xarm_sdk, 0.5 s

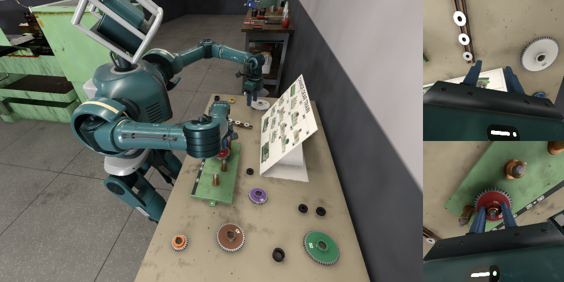R 350 29 53, 0 0 -100, -50 -86 0, 33. L 461 360 112, 1 0 -100, 46 89 0, 50. Base. Camera 464 -624 687, -17 73 -66, 98 20 -3
right.set_servo_cartesian([350.3, 29.2, 53.2, -179.9, 0.0, -30.3])
right.set_gripper_position(252)
left.set_servo_cartesian([460.7, 360.4, 111.8, 179.9, 0.3, 152.5])
left.set_gripper_position(390)
base.move(0.0, 0.0, 0.0)

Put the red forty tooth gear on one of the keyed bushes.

right.set_servo_cartesian([350.7, 28.5, 42.6, -179.8, -0.1, -30.4])
right.set_gripper_position(0)
left.set_servo_cartesian([460.4, 360.4, 111.9, 179.9, 0.3, 152.5])
